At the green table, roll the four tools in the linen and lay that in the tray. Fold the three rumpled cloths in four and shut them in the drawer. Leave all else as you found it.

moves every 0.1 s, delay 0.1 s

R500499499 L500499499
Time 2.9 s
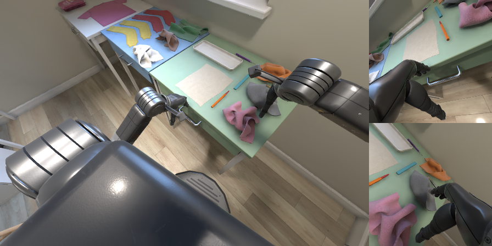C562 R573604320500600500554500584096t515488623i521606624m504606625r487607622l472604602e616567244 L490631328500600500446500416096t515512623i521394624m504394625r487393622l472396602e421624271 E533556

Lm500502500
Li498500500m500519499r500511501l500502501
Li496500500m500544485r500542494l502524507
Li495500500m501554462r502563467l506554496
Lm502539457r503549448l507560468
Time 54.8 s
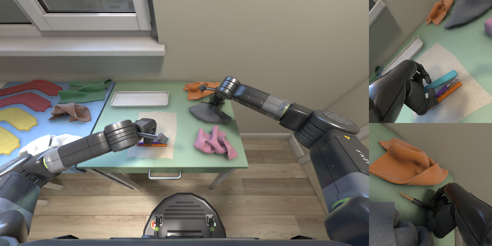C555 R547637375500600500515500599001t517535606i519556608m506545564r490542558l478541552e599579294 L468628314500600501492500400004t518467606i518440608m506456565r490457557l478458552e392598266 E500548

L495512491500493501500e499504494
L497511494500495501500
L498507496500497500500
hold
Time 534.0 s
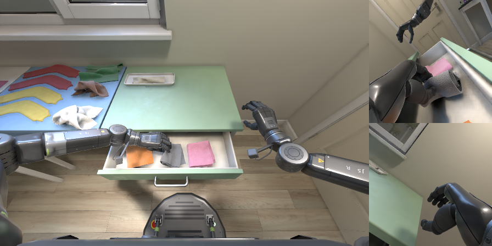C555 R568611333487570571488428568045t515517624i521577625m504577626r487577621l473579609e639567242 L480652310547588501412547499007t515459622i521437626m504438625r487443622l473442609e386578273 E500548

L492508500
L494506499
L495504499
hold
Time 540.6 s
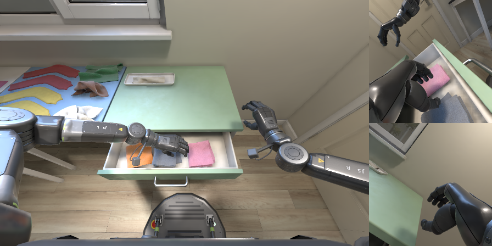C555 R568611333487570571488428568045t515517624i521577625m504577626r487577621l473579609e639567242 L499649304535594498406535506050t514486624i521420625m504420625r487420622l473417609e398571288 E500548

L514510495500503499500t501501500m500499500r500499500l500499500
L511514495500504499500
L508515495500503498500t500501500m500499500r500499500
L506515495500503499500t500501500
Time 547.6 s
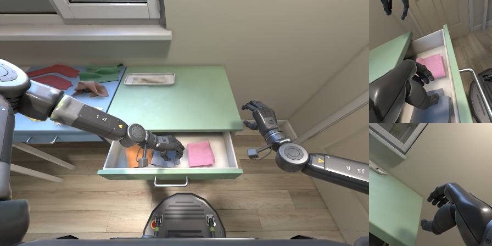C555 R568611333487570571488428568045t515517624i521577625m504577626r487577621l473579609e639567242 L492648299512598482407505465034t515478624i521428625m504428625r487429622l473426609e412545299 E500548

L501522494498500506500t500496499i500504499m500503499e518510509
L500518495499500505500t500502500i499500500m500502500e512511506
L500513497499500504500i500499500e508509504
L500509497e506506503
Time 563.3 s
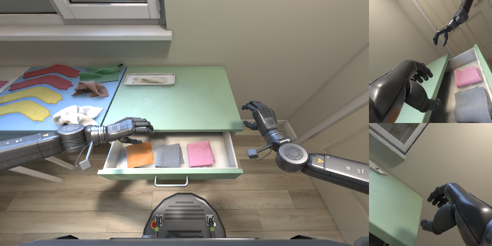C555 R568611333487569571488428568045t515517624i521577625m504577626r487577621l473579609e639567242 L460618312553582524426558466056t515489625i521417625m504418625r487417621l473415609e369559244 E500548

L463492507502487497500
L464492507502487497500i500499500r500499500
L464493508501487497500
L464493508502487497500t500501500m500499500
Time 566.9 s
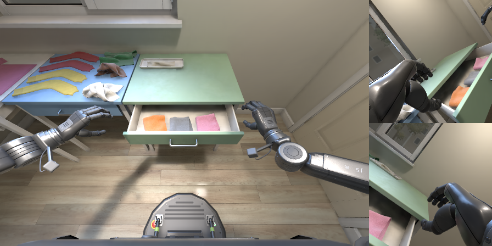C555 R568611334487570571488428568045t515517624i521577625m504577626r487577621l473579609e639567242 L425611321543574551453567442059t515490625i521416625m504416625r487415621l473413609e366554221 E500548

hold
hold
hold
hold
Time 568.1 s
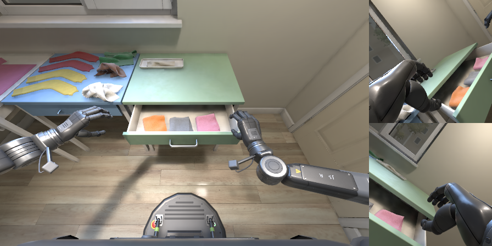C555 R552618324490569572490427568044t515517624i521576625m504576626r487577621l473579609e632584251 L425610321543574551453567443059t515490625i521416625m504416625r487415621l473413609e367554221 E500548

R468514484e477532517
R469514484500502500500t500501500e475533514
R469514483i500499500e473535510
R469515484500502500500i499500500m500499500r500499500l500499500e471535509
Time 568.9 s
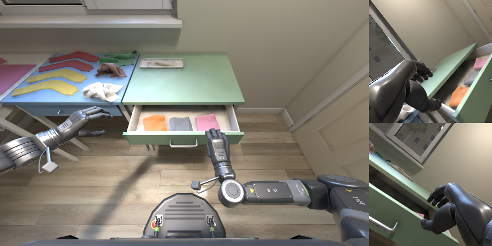C555 R527631313493568573493427568042t515518624i521575625m504575626r487576621l473578609e609611260 L425611321543574551453567443059t515490625i521416625m504416625r487415621l473413609e367554221 E500548

R471525499501503501500i500499500e465525502
R472526499501503500500t500499500i500499500e464523501
R472525500500503500500e464520500
R472526500500503500500m500499500r500499500l500499500e464519499
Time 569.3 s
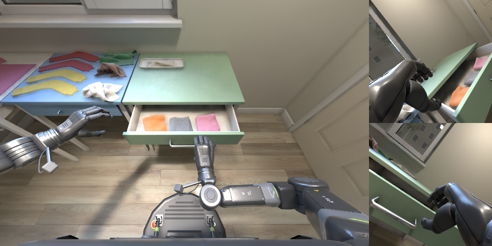C555 R515641312497567574497426567040t515519624i521574625m504574626r487575621l473577609e595620260 L425610321543574551453567443059t515490625i521416625m504416625r487415621l473413609e367554221 E500548

R475527504500503500500t500505500i500498500m500498500e466515499
R479527508500503500500t500501500i501500500m500499500r500499500l500498500e471511500
R488524514t500505499i500498499m500498499
R495520517t500499500i500499500m500500499r500499500
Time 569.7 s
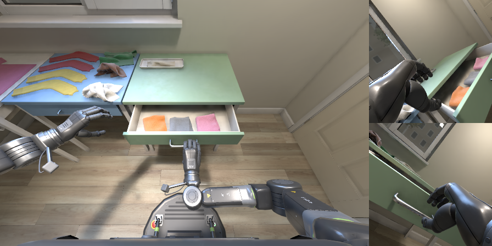C555 R505652314500567574500426567036t515522624i521573625m504572626r487574621l473575609e583625260 L425611321543574551453567443059t515490625i521416625m504416625r487415621l473413609e367554221 E500548

R500515516
R501510512m500501501
R501505507
hold
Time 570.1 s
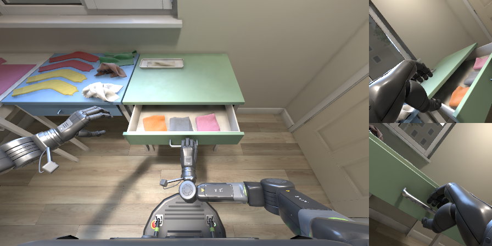C555 R505658320500567574500426567036t515521624i521572625m504573625r487573621l473575609e582625261 L425611321543574551453567443059t515490625i521416625m504416625r487415621l473413609e367554221 E500548

hold
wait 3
R502500500
hold
hold
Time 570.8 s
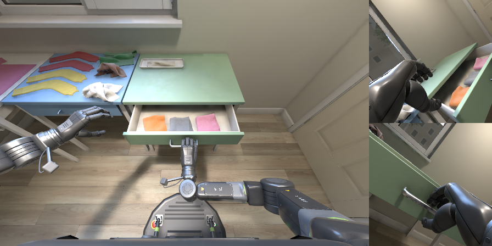C555 R505659320500567574500426567036t515521624i521572625m504573626r487573621l473575609e582625261 L425611321543574551453567443059t515490625i521416625m504416625r487415621l473413609e367554221 E500548

R501500500
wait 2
Rt500505500i500495500m500494499r500495500l500496500
hold
Rt500505500i500495500m500494500r500495500l500495500
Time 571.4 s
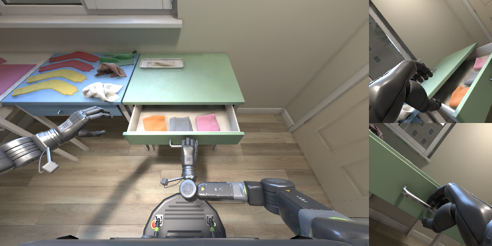C555 R505659320500567574500426567028t515525624i521568625m504568625r487569621l473572609e582625261 L425611321543574551453567443059t515490625i521416625m504416625r487415621l473413609e367554221 E500548

Rt500504500i500495500m500495500r500495500l500495500
Rt500504500i500495500m500495500r500495500l500495500
Rt500504500i500495500m500495500r500495500l500495500
Rt500504500i500495500m500495500r500495500l500495500
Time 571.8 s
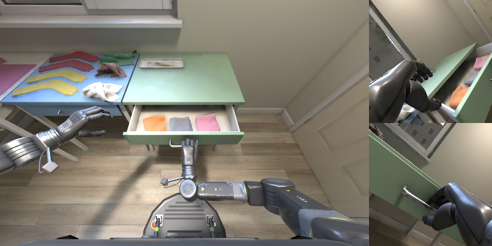C555 R505659320500567574500426567018t515530624i521562625m504562625r487563621l473566609e582625261 L425611321543574551453567443059t515490625i521416625m504416625r487415621l473413609e367554221 E500548

Rt500504500i500495500m500495500r500495500l500495500
Rt500504500i500495500m500495500r500495500l500495500
Rt500505500i500495500m500495500r500495500l499495500
Rt500505500i500495500m500495500r501500500l499495500
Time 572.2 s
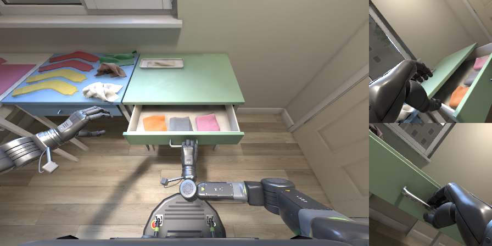C555 R505659320500567574500426567006t515535624i521556626m504556625r487558622l473560609e582625261 L425611321543574551453567443059t515490625i521416625m504416625r487415621l473413609e367554221 E500548

Rt500505500i500494500m500495500r500501500l500500499
Rt500505500i500499500l500501500
Rt500505500i500500499m500499500
Rt500507497i499489496m500497498r500498499
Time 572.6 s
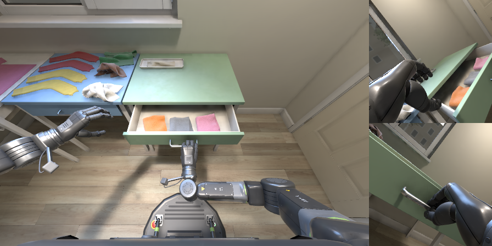C555 R505658321500567574500426567001t515539625i521557627m504552626r487559622l472560609e582625261 L425611321543574551453567443059t515490625i521416625m504416625r487415621l473413609e367554221 E500548

Rt502522490i498481492m501494496r501496499l500498499
Rt505535481i497474488m501490495r501495498l501497499
Rt505538478i498473487m501491495r501496498
Ri498476488m500492496r500497499
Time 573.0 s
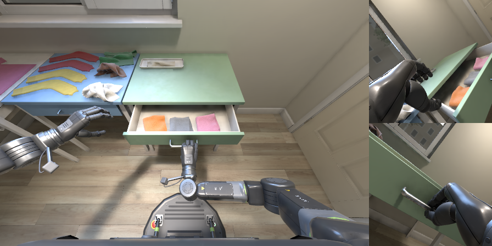C555 R505659321500567574500426567000t515541623i521552626m505549624r488555621l473558609e582625261 L425611320543574551453567443059t515490625i521416625m504416625r487415621l473413609e367554221 E500548

hold
Rt505535480
Rr500496499
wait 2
R500499500501500501500m501494496r501495498l500498500
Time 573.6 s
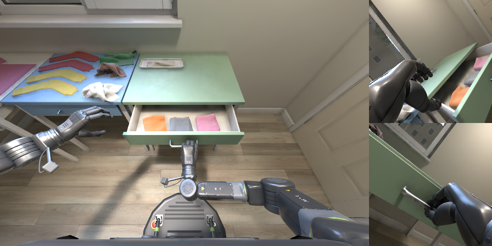C555 R505659321500567574500426567000t516542623i522552626m503549624r487555621l473559609e582625261 L425611321543574551453567443059t515490625i521416625m504416625r487415621l473413609e367554221 E500548

R501499503
R501499505502500500500
R501499507m501495498l500496499
R500498509502501500500m501494497r500498499
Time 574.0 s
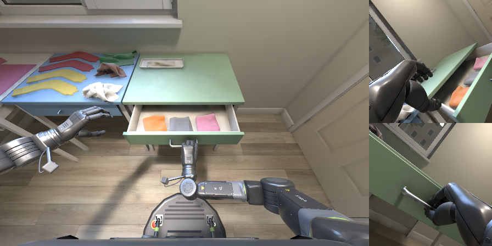C555 R505659322500566575499425566000t515543623i522551625m504546623r488551620l473558609e582625261 L425611321543574551453567443059t515490625i521416625m504416625r487415621l473413609e367554221 E500548

R501497510m501494497
R501496511502500501500i497480490
R501495514503500501500l500498500
R501495518e496496510
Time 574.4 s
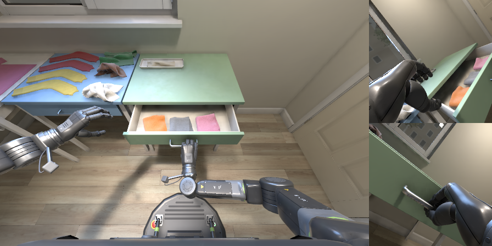C555 R505660324499565576499424565000t515543623i522549625m505546623r488550619l473555609e581625262 L425610321543574551453567443059t515490625i521416625m504416625r487415621l473413609e367554222 E500548

R501494521503501500500i497479489e495495512
R500493522503501501500l500499500
R501493526504501501500
R501494528504500501500
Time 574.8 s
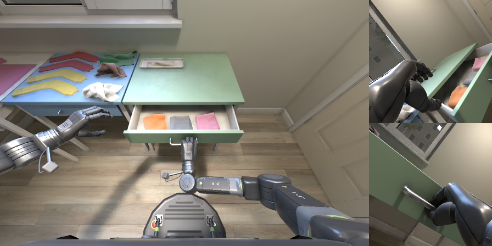C555 R505661330500561579500421561000t514543623i521547624m505545622r488550619l473554609e579624265 L425610321543574551453567443059t515490625i521416625m504416625r487415621l473413609e367554222 E500548

R501494529504500500500l500499500
R501494529504501500500
R501494530504501501500
R501495531504501501500t507535480l500499500
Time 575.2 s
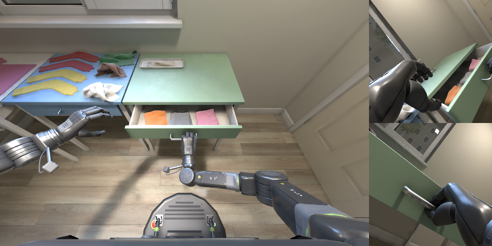C555 R505660338500558582500418558000t514543623i521546624m505544622r488550619l473553609e577623267 L425610321543574551453567443059t515490625i521416625m504416625r487415621l473413609e367554222 E500548

R502495531504500500500
R502495530504500500500
R502495530504500500500l500499500e490493514
R502495531e490493515
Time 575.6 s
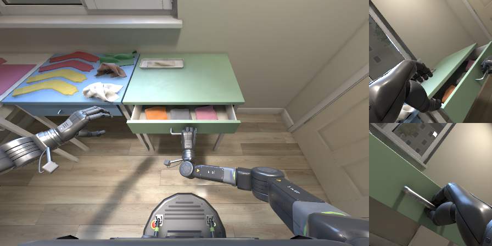C555 R505660346499554584499416554000t513543623i521545624m505545622r488550619l473552609e574622271 L425610321543574551453567443059t515490625i521416625m504416625r487415621l473413609e367554222 E500548

R502495531e490493514
R502495530501501501500l500499500e491494512
R502495529
R502495528
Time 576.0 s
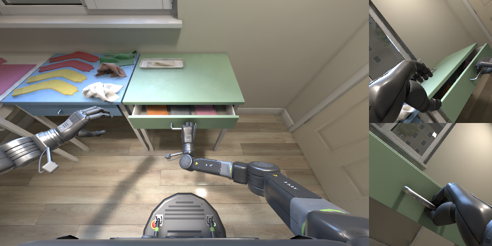C555 R505660355500553585500415553000t513543623i521545624m505545622r488550619l473551609e571620274 L425610321543574551453567443059t515490625i521416625m504416625r487415621l473413609e367554221 E500548

R502495527l500499500
R502495526
R502495524
R502495522l500499500
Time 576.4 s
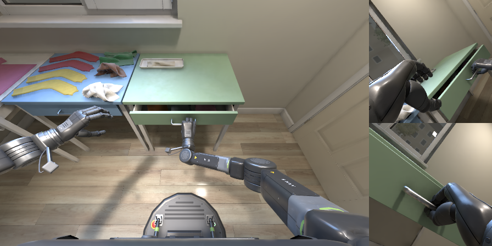C555 R505660362500553585500415553000t513543623i521545624m505545622r488550619l473550609e568619277 L425610321543574551453567443059t515490625i521416625m504416625r487415621l473413609e367554221 E500548

R502495520
R502495519
R502495517l500499500
R502495515
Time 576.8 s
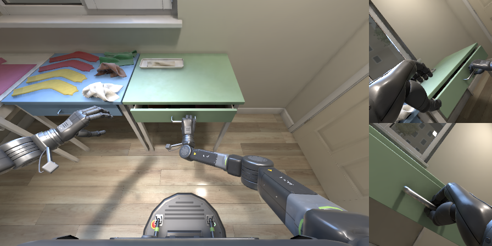C555 R505660366500553585500415553000t513543623i521545624m505545622r488550619l473549609e566618278 L425610321543574551453567443059t515490625i521416625m504416625r487415621l473413609e367554221 E500548

R502495513
Rl500499500
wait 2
R502495509
R502495512
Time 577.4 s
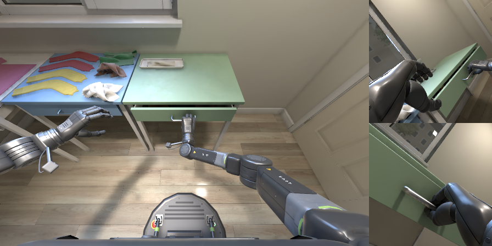C555 R505660367500553585500415553000t513543623i521545624m505545622r488550619l472549609e565618278 L425610321543574551453567443059t515490625i521416625m504416625r487415621l473413609e367554221 E500548

R502495514
R502495515
R502495515
R502494515
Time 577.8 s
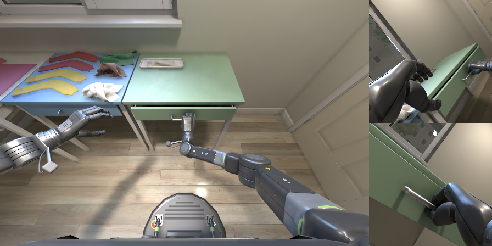C555 R505660369500553585500415553000t513543623i521545624m505545622r488550619l472549609e563617279 L425610321543574551453567443059t515490625i521416625m504416625r487415621l473413609e367554221 E500548

R502494515
R502494514
R502494514
R502494514
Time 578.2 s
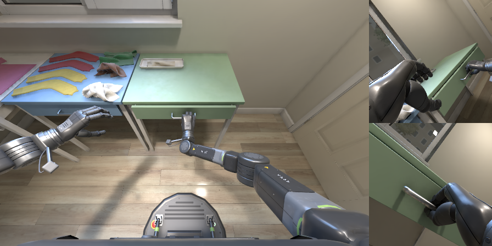C555 R505660372500553584500416553000t513543623i521545624m505545622r488550619l472548609e562616280 L425610321543574551453567443059t515490625i521416625m504416625r487415621l473413609e367554221 E500548

R502494515
R502494515
R502494514
R502494514
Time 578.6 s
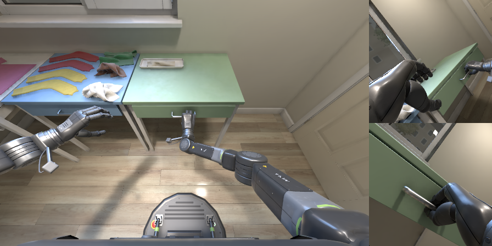C555 R505660374500553584500416553000t513543623i521545624m505545622r488550619l472548609e560616281 L425610321543574551453567443059t515490625i521416625m504416625r487415621l473413609e367554221 E500548

R503494514
R503494514
R503494513
R502494513
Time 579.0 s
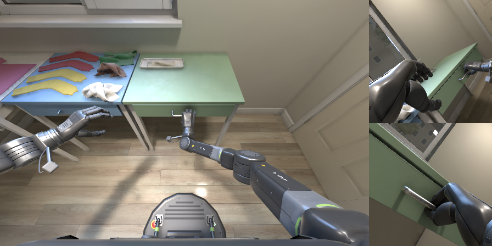C555 R505660377499554584500416553000t513543623i521545624m505545622r488550619l472548609e559615282 L425610321543574551453567443059t515490625i521416625m504416625r487415621l473413609e367554221 E500548

R502494513
R502494513
R503494513
R503494512
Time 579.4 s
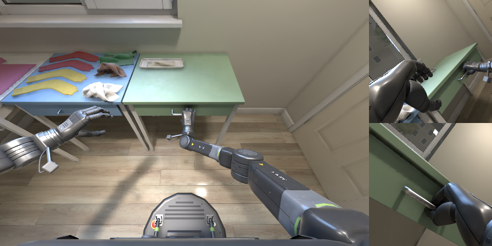C555 R505660378500553585500415553000t513543623i521545623m505544622r488550619l472548609e557614282 L425610321543574551453567443059t515490625i521416625m504416625r487415621l473413609e367554221 E500548

R503495513
R503495514
R501501501500500500500i498484491
hold
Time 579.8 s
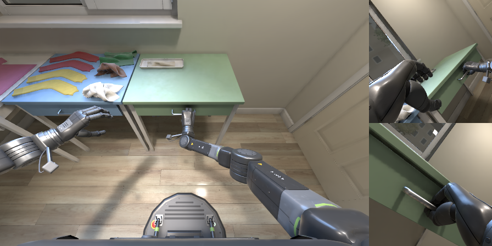C555 R505660379500553585500415553000t513543623i521546624m505545622r488550619l473548609e556614282 L425610321543574551453567443059t515490625i521416625m504416625r487415621l473413609e367554222 E500548

hold
R501499503l501498499
hold
hold
R501498502t507532482
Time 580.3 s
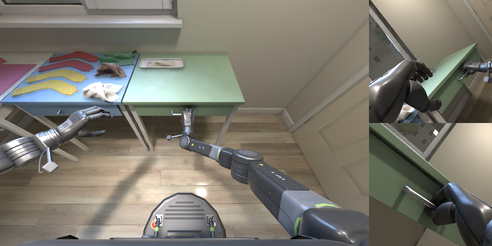C555 R505660378499553585500415553000t513545622i521547624m504546623r488550619l473549609e557615282 L425610321543574551453567443059t515490625i521416625m504416625r487415621l473413609e367554221 E500548

R501497500t505523488i498489494m500498498r500501501l499501500
R500496499t503502498i500507501m500508501r500507502l499509501
R500495498t501495502m500508502r500505502l499508501
R500494497t500486503i497512501m500511502r500509501l500509500
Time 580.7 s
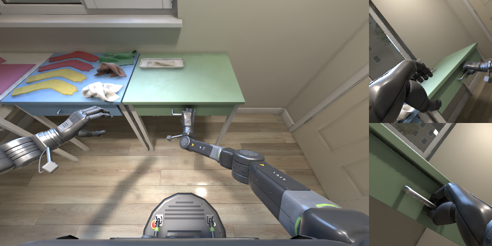C555 R504660377499554584500416554000t514544622i523551625m504550623r488555621l472556610e558615281 L425611320543574551453567443059t515490625i521416625m504416625r487415621l473413609e367554221 E500548

Rt501488503i499507501m500510503r500503501l501504499
R501497499t501488501i500511500m500515502r500507500l501505499
R501497499t500498500i499507501m500512503r500501500l500503500
R501497499t500495500i499512501m500517502r500506500l499508500
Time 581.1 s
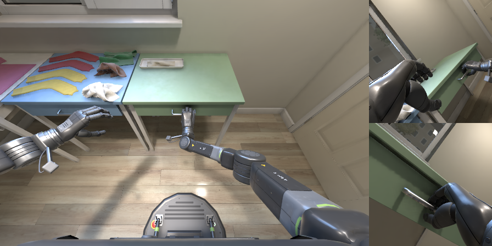C555 R504659376499553585500415553015t515530625i521561625m504560624r488562621l473562609e559615281 L425610320543574551453567443059t515490625i521416625m504416625r487415621l473413609e367554221 E500548

R502497500t500499500i499508501m499513502r500503500l499504500
R502497500t500493500i500513500m499518501r500508500l500508500
Rt500492500i500515500m499519501r500508500l500508500
R501497502i500514500m500518501
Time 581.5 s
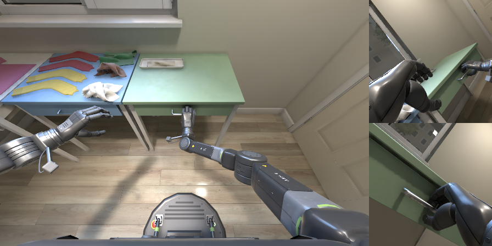C555 R505659375499553585500415553031t515525625i520570625m504571624r488569622l472571609e560616281 L425610321543574551453567443059t515490625i521416625m504416625r487415621l473413609e367554221 E500548

Ri500512500
hold
Rt500496500i500512501m500514502r500504500l500504500
R502496504t500497500
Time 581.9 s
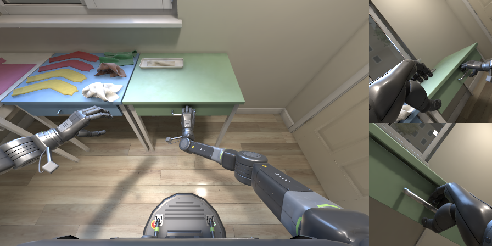C555 R504659374499553585500415553039t515521625i520574624m504575624r488573622l472575609e560616281 L425610321543574551453567443059t515490625i521416625m504416625r487415621l473413609e367554221 E500548

R502495503t500496500i501513501m500515502r500504500l500504500
R502494503t500497500i501514501m500515502r500503500l500503500
R502494502t500496500i501514500m500515502r500503500l500503500
R502493499t500496500i501515500m500515501r500504500l500504500
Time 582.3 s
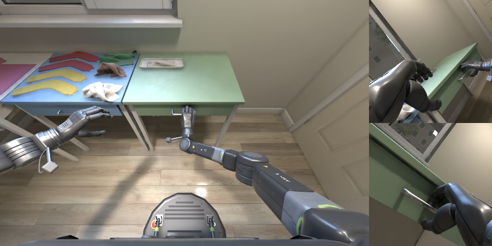C555 R504659373499553585500415553049t515516625i521579625m504581625r488578622l472580609e562616280 L425610321543574551453567443059t515490625i521416625m504416625r487415621l473413609e367554221 E500548

R502491496i500514500m499514501
R502490492t500496500i500513500m499513501r500504500l500504500
R501489488t500495500i500510499m500510500r500505500l500504500
R501486483t500495500i500501500m500508499l501502500
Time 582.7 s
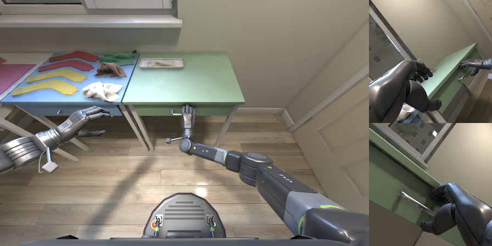C555 R505656370500553585500415553067t515511625i521595625m504592626r488583622l472586609e566616279 L425611320543574551453567443059t515490625i521416625m504416625r487415621l473413609e367554221 E500548

R502483479t500494500i500495501m500508499r500505500l500505500
R507483475499500500500i500493501m500495500e525500495
R512481472498499500500t500495500i500497500m500493500r500505500l500503500
R516481472498498500500m500493500l500502499
